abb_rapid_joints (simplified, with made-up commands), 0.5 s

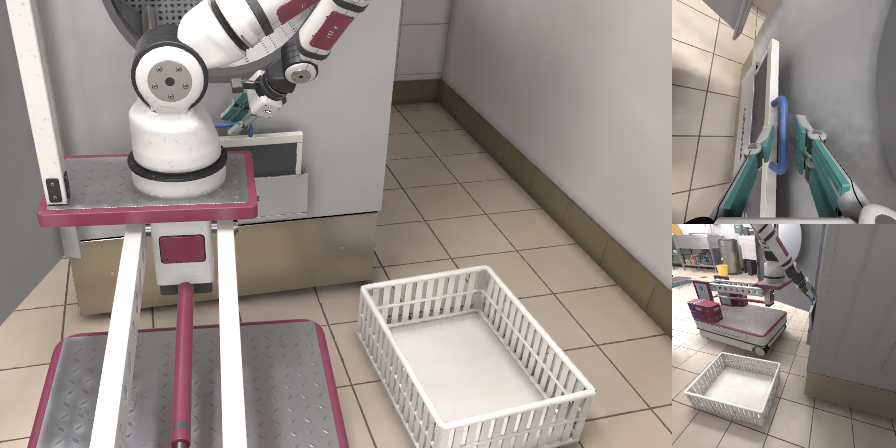R joints 89 55 49 139 29 10 -7, 708 -105 547, 45 53 -72, 81 9 57, 25. Torso joints 97. Camera -725 -76 1182, 83 -16 -53, -16 -99 5
MoveAbsJ [89.0,54.8,49.1,139.0,29.4,9.8,-6.6], v10, fine, tool0;
g_MoveTo 25.4;
Set_torso [96.6];

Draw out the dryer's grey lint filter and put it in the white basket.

MoveAbsJ [89.2,55.1,49.4,139.3,29.7,9.1,-6.5], v10, fine, tool0;
g_MoveTo 0.5;
